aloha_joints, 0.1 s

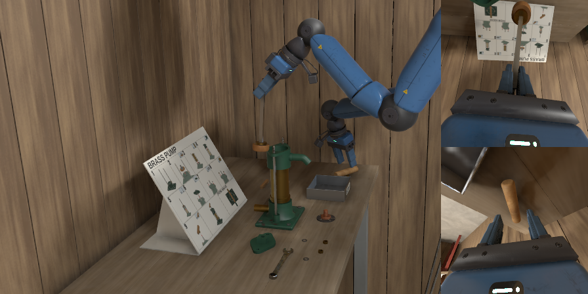R joints 18 18 60 -19 -84 110, 463 -417 847, -20 -28 -94, 82 -57 0, 52. L joints -19 22 113 -16 -95 7, 628 86 1203, 67 5 -74, 6 99 12, 14. Torso joints 830. Base. Camera 141 1584 1497, 37 -89 -27, -93 -37 -6
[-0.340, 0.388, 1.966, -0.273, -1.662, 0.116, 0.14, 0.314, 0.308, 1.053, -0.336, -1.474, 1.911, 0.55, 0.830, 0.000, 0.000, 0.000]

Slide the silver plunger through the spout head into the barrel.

[-0.421, 0.444, 1.951, -0.303, -1.722, 0.204, 0.00, 0.315, 0.307, 1.055, -0.335, -1.475, 1.911, 0.55, 0.830, 0.000, 0.000, 0.000]
